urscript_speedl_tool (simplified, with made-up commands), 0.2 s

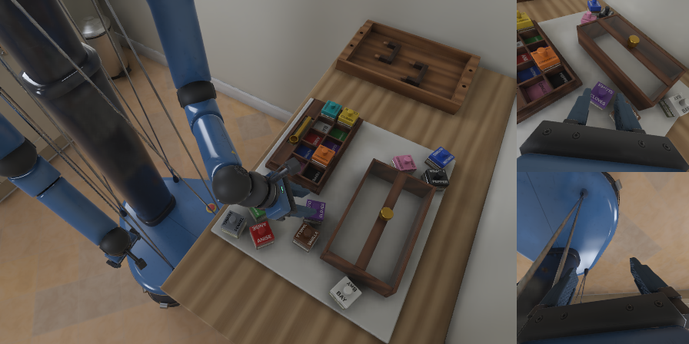R -459 1029 319, -25 95 17, -46 4 -89, 94. L 106 664 319, 73 67 15, 20 0 -98, 42. Base. Camera 1568, -1 85 52, 100 1 0

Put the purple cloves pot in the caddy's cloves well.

right: speedl(in_tool([0.000, 0.000, 0.000, 0.00, 0.00, 0.00]), a=5)
right: rq_move(0)
left: speedl(in_tool([0.006, -0.002, 0.116, 0.05, -0.04, -0.02]), a=5)
left: rq_move(140)
set_base([0.000, 0.000, 0.00])
